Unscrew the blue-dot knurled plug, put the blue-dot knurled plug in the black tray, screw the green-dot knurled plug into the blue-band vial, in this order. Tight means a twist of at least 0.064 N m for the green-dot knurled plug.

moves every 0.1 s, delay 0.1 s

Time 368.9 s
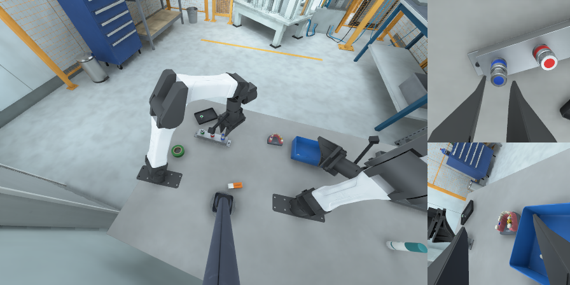C557 R616625328455531584574565515075 L514640349508600501450503586029

L500502499504564502500
L499502497504563502500
L499499496504563501500
L501496498504564499500
L502494499505563497500
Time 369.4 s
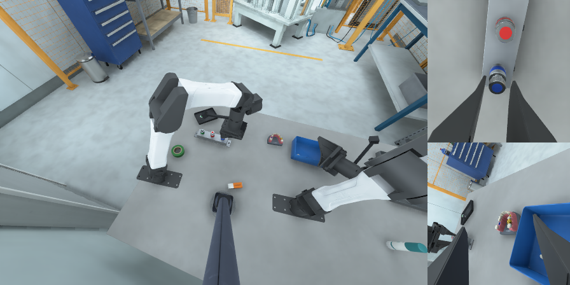C557 R616625328455531584574565515075 L514641348505600498554499584029

L502495499505563497500
L502496498504555498500
L502498498504548498500
L502498499503532498500
L501497499502519498484
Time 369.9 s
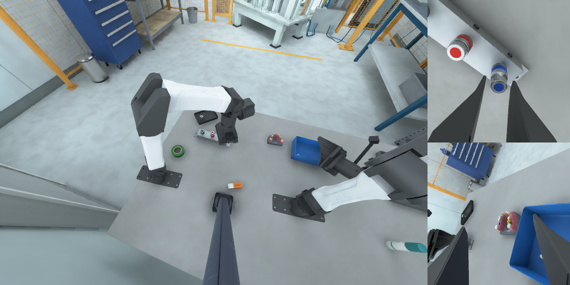C557 R616625328455531584574565515075 L515641348505600499600495506029

hold
hold
hold
L501497501501499498500
L501497502500492498495
L501497502499480499500
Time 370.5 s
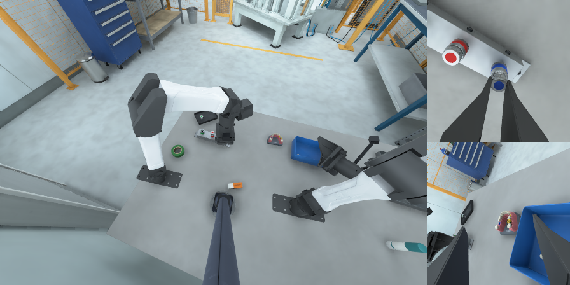C557 R616625328455531584574565515075 L515641347505600499600494497017

L501497502498463499500
L501497504498449500500
L501497504497441500500
L500497504497440501500
L501497502497441501500
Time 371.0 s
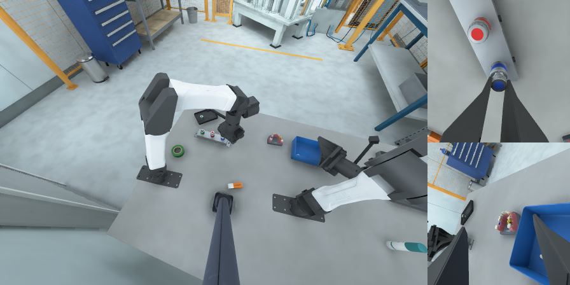C557 R616625328455531584574565515075 L514641348507600498575496566017

L501497502497440501500
L501497502497439500500
L501496501497441500500
L501496501497441500500
L502496501497440500500
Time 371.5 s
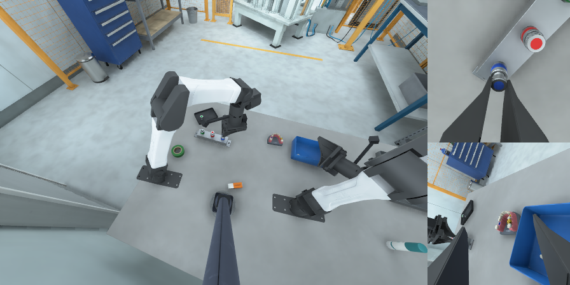C557 R616625328455531584574565515075 L514641348507600499482502598017

L502496501497439500500
L502496500497440500500
L501496499497440499500
L501496499497440498500
L501496499497440498500
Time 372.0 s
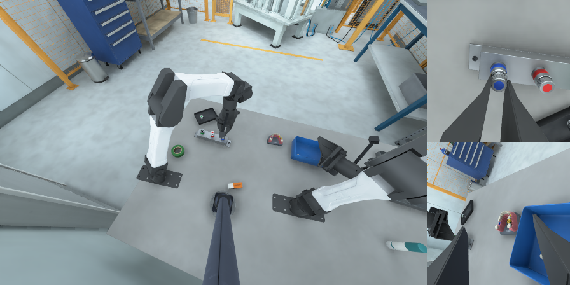C557 R616625328455531584574565515075 L513641349505600500406505533017

L502496499497440498500
L502496499497440498500
L502496499497440498500
L503496499497440498500
L503496499498443498500
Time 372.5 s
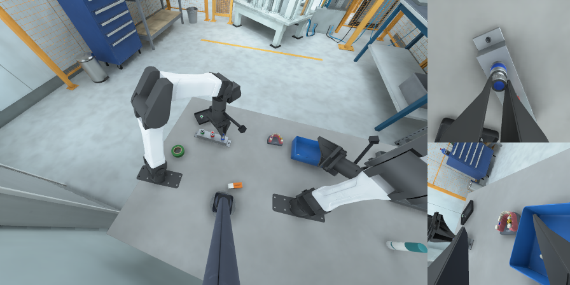C557 R616625328455531584574565515075 L513640348505600500423504437017

L502497500499461498500
hold
L501497501501496498500
hold
L502498500501500498512
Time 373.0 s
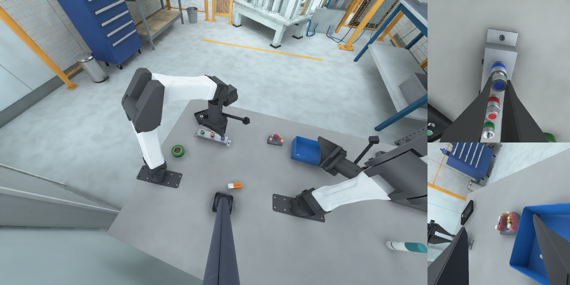C557 R616625328455531584574565515075 L513640348505600500457502410017

hold
L502497500
hold
L501497500502504498500
L501498501503524498500
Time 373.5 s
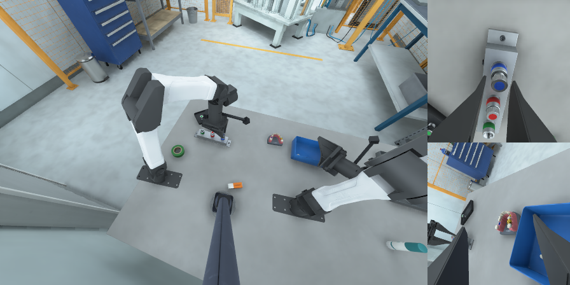C557 R616625328455531584574565515075 L514640348505600500457502410029

L500499501504547499500
L502499504505559499500
L502500506504562500500
L501501504504562501500
L500502503504562502500
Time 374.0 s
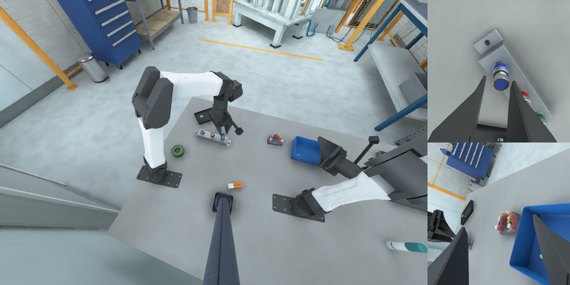C557 R616625328455531584574565515075 L514639348508600502404508474029

L500502501503562502500
L501502499503562502500
L501501499503564501500
L502501498504564501500
L502501499504563501500
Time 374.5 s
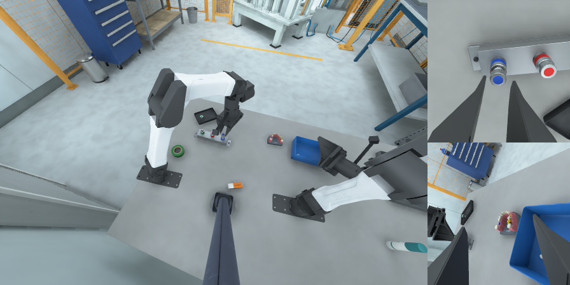C557 R616625328455531584574565515075 L514640349508600501432505574029

L502502498503563502500
L501502499503564502500
L501502498504564501500
L498501496504563501500
L499498497504562500500
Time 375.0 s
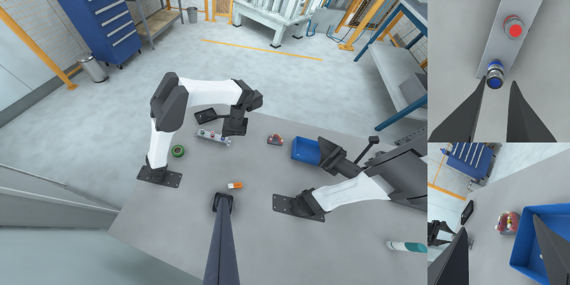C557 R616625328455531584574565515075 L515641349506600499535499594029

L501495499505563498500
L502494499505563497500
L502495499504557497500
L502497499504548498500
L502498499503532498500
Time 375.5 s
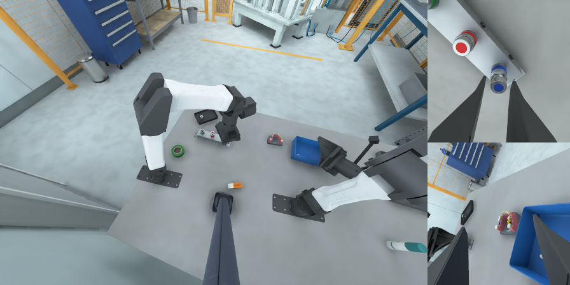C557 R616625328455531584574565515075 L514640348506600498598495519029

L501498499502518498484
L501497501502508498500
hold
hold
L501497501500499498500
L501497501500491498495
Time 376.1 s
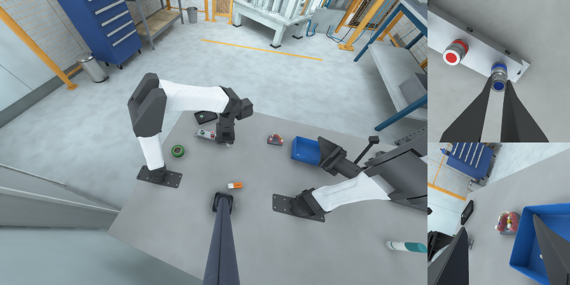C557 R616625328455531584574565515075 L515640348505600499600495495017

L501497502500480499500
L501497503498463499500
L501497504497449500500
L501497503497442500500
L501497502498440501500
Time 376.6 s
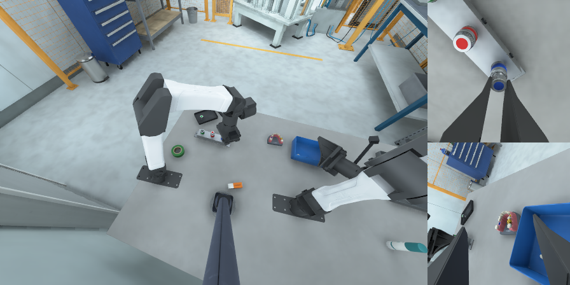C557 R616625328455531584574565515075 L514640348507600498592495540017

L501497502497441501500
L501496502497441500500
L501496502497440500500
L501496502497439500500
L502495501497439499500
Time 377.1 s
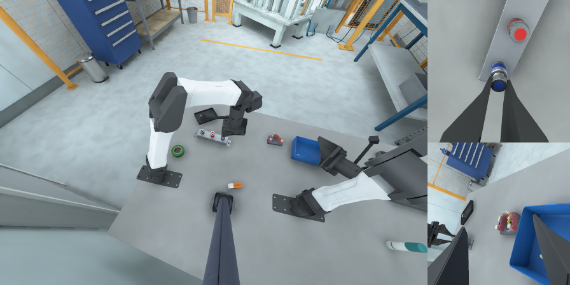C557 R616625328455531584574565515075 L514641348506600499513500599017

L502495501497440499500
L502495501497439500500
L502495500497439500500
L503495500497440499500
L502495500497440498500
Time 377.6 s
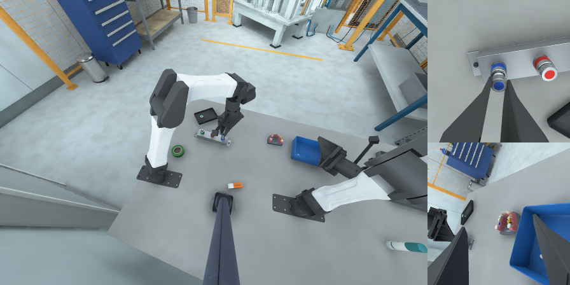C557 R616625328455531584574565515075 L513640348505600500421504561017

L502495499498440498500
L502496499498439498500
L502496499498438497500
L503496499497440497500
L503496499497440498500
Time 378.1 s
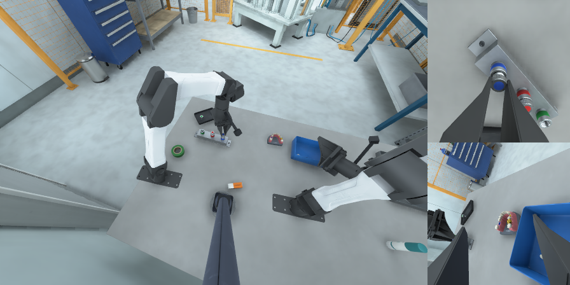C557 R616625328455531584574565515075 L513640348505600500407504463017

L503496499497444498500
L501496500499463497500
L501494501500484497500
L501491500501496498500
L501489499
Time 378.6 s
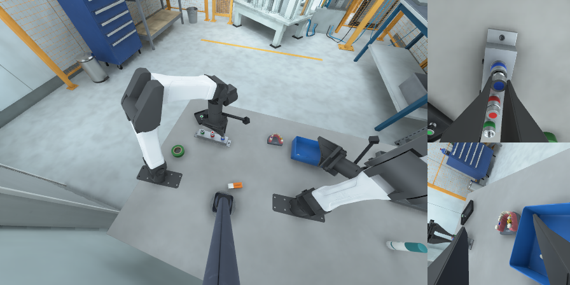C557 R616625328455531584574565515075 L514639348506600500457502410017

L501485500
L503483500
hold
hold
hold
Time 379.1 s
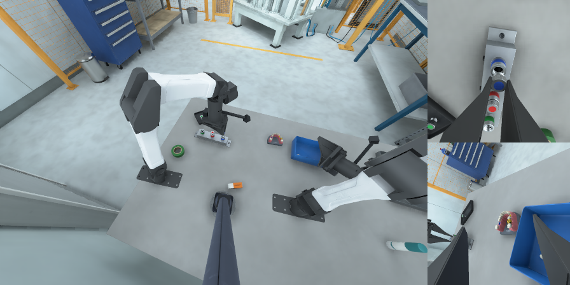C557 R616625328455531584574565515075 L514636347506600500457502410017

L499488503505500493500
L497484508508501487500
L492485517511501485500
L488491529511500486500
L485494539512500489500
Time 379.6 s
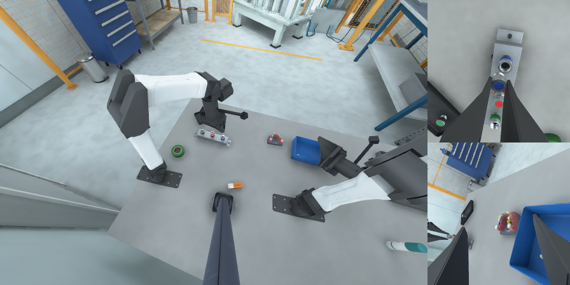C557 R616625328455531584574565515075 L512632351518598509458516411017

L484494544512500491500
L485494548512500493500
L486496549510499496500
L485501547507499499500
L484504545505499502500
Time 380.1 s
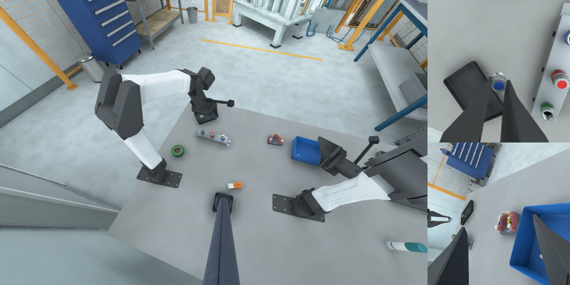C557 R616625328455531584574565515075 L504631372528592527462537415017

L485507540502499504500
L487510536498499506500
L489515529495499507500
L490520522492500508500
L491524514489500509500
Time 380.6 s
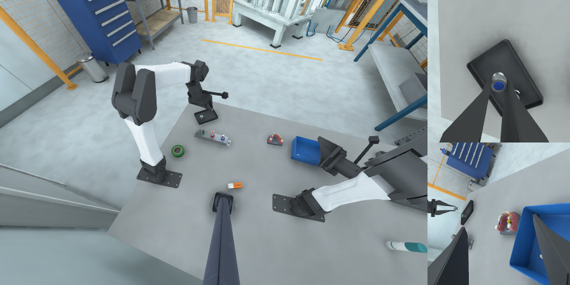C557 R616625328455531584574565515075 L497636390521594527460534415017

L493526509487500510500
L495525504485499510500
L498523501485499510500
L498522500489499507500
L497521499
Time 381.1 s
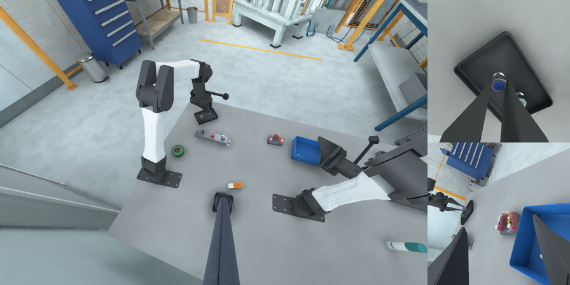C557 R616625328455531584574565515075 L496647393507600507457509410017

L498517498498500502500
L498514499
hold
hold
hold
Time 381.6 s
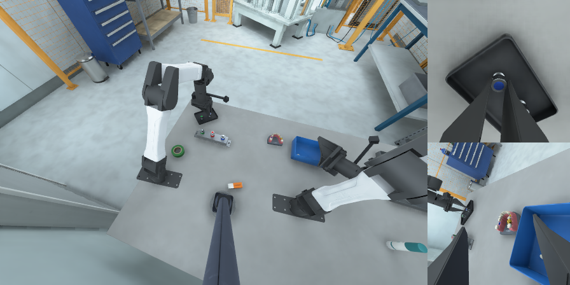C557 R616625328455531584574565515075 L495652393505600503457505410017

L497511499
L496513500498499501500
L497513499
L497513499
hold
hold
L498506499499500501500
L499500500500500500516
L499499500
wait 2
L499498501
L499488500501501500500
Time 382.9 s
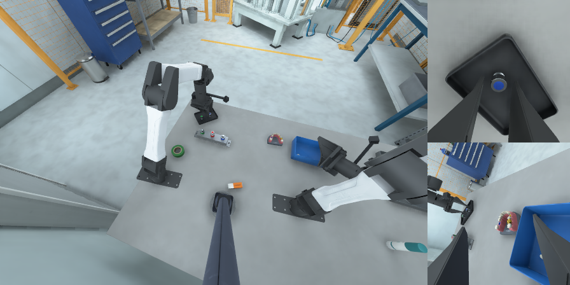C557 R616625328455531584574565515075 L495652393505600503457505410033

L499478501502504499500
L494477501502519500500
L491480500502536501500
L490486499503547501500
L491495496502550502500
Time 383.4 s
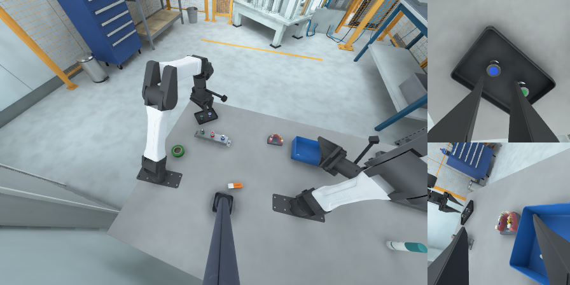C557 R616625328455531584574565515075 L493644393505600504430506429033

L489503494501550503500
L488506494501550503500
L489504493502552503500
L490502493503551503500
L491506494503541502500
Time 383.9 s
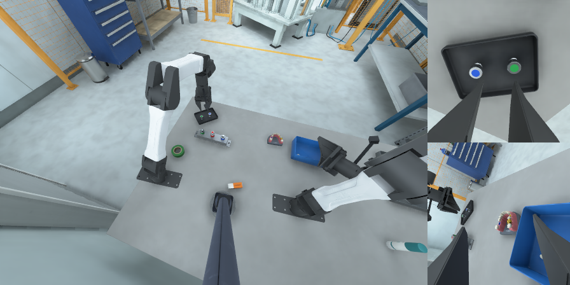C557 R616625328455531584574565515075 L488644390506600504401505509033

L491508495502529501500
L494503497502516501500
L499496500503507500500
hold
L501494502
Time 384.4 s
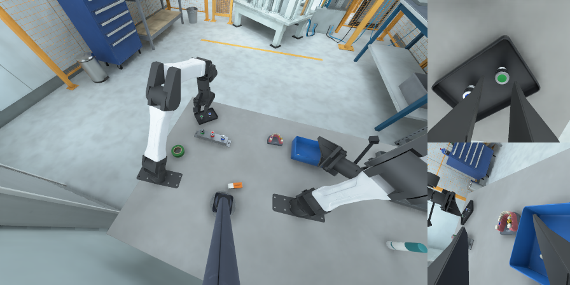C557 R616625328455531584574565515075 L485647388505600503410503543033

L501496502
L499501502502501499500
L496506502
L497507502502500499500
L497506503
L498506503
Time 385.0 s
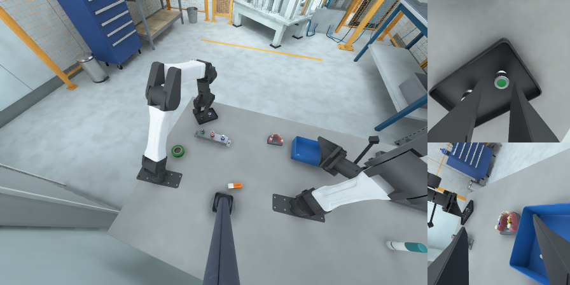C557 R616625328455531584574565515075 L484650388505600502410504543033

L498506502501500500500
L498504501
hold
hold
hold
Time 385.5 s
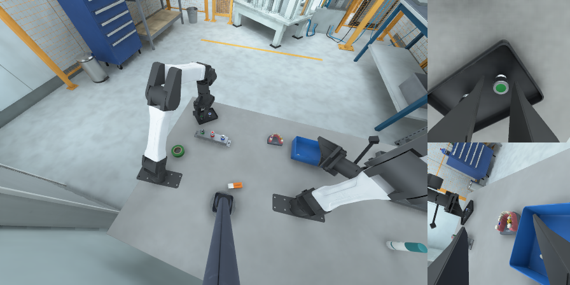C557 R616625328455531584574565515075 L484653389505600503410503543033

L498499502
L498497502501500500480
hold
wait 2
L499497502
L499497502501500499495
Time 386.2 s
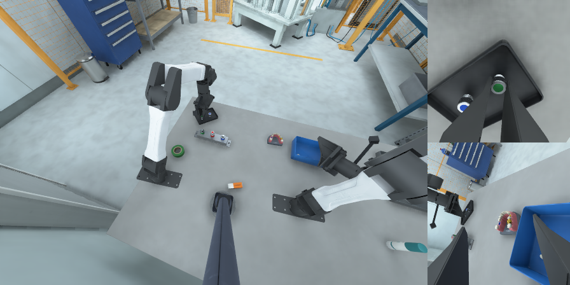C557 R616625328455531584574565515075 L484653388505600503410503543017

hold
hold
L498488503508501496500
L499478504514500493500
L502465500517497490500
